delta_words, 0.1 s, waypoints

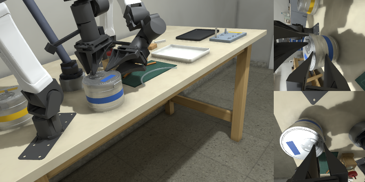R -176 225 643, 7 99 11, -82 0 58, 23. L -120 248 676, -56 49 -67, 30 87 39, 34. Camera 1129, -6 44 90, 99 13 0

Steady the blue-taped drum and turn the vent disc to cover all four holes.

R near 1 tipaway 0 open 9 L near 1 tipaway 0 open 1
